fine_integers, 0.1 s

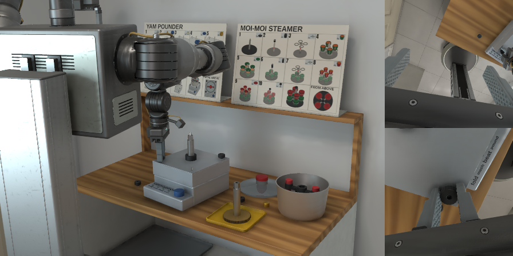R 470 -51 141, 0 -1 -100, -97 -24 0, 24. L 560 296 590, 0 0 -100, 0 -100 0, 110. Camera -964 -808 703, 88 39 -27, 39 -92 -3
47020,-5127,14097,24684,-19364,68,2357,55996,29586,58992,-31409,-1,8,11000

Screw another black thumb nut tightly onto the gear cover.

46751,-4842,14080,19637,-24564,65,0,55936,29721,58967,-31418,-22,3,11000
